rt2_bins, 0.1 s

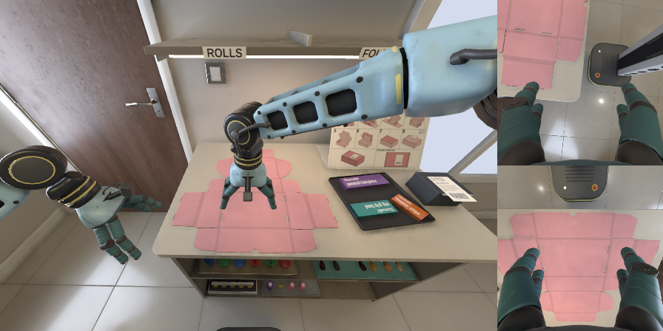R 411 2 162, 0 0 -100, 0 100 0, 112, tips 19 -66 131, 19 66 131, -19 66 131, -19 -66 131. L 341 266 139, -2 -41 -91, -99 -8 6, 112, tips 19 66 131, 19 -66 131, -19 -66 131, -19 66 131. Base. Head 0 41. Camera 137 2 526, 75 0 -66, 0 -100 0

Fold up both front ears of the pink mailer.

0 128 128 128 128 128 128 0 128 128 128 128 128 128 128 128 128 128 128 128 131 118 126 121 111 98 0 128 128 128 128 128 128 128 128 128 128 128 128 128 128 128 128 128
